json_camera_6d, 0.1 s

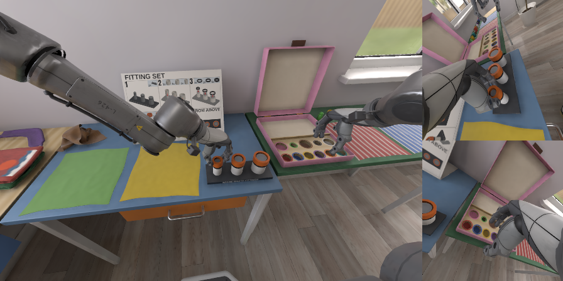R 361 4 490, 0 74 67, 3 -67 74, 60, tips 12 13 134, 26 89 135, 7 89 136, -11 44 71. L 22 69 532, 0 74 67, -89 31 -34, 29, tips 15 -28 134, 26 -72 135, 6 -74 135, -12 -47 60. Base. Head -8 42. Camera 1249, 0 -74 -67
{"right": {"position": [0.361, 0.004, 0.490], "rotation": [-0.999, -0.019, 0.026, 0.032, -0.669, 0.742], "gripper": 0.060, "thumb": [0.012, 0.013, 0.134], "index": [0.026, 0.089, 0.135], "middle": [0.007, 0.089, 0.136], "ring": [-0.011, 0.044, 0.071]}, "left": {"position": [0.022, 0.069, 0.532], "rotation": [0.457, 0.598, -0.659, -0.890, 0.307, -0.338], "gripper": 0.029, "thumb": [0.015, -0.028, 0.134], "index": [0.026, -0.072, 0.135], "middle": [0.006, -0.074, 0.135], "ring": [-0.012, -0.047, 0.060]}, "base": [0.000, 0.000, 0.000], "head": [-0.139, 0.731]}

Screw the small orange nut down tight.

{"right": {"position": [0.361, 0.004, 0.490], "rotation": [-0.999, -0.019, 0.026, 0.032, -0.670, 0.742], "gripper": 0.060, "thumb": [0.012, 0.012, 0.134], "index": [0.026, 0.089, 0.135], "middle": [0.007, 0.089, 0.136], "ring": [-0.011, 0.043, 0.071]}, "left": {"position": [0.021, 0.069, 0.532], "rotation": [0.353, 0.628, -0.694, -0.936, 0.237, -0.262], "gripper": 0.014, "thumb": [0.020, -0.071, 0.115], "index": [0.023, -0.049, 0.127], "middle": [0.006, -0.051, 0.125], "ring": [-0.011, -0.046, 0.060]}, "base": [0.000, 0.000, 0.000], "head": [-0.136, 0.730]}
